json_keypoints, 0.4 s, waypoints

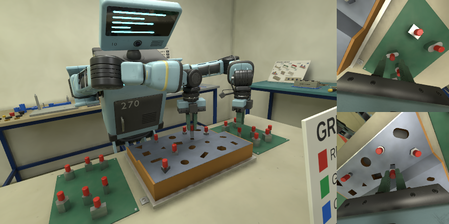R 389 130 98, -1 0 -100, 38 93 0, 15. L 443 364 76, 0 0 -100, -41 91 0, 34. Base. Camera 945 -258 378, -85 43 -29, 47 88 -7
{"right": {"points": [389.4, 129.1, 218.4, 382.0, 113.3, 98.4, 395.3, 145.7, 98.4]}, "left": {"points": [443.4, 364.0, 195.7, 432.1, 389.0, 75.8, 454.4, 339.6, 75.6]}, "base": [0.0, 0.0, 0.000]}

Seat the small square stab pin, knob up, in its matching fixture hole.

{"right": {"points": [390.4, 128.8, 215.4, 383.3, 114.4, 95.5, 395.3, 143.3, 95.4]}, "left": {"points": [444.1, 362.3, 192.8, 432.7, 387.3, 72.9, 455.1, 338.0, 72.8]}, "base": [-0.2, -0.1, 0.000]}
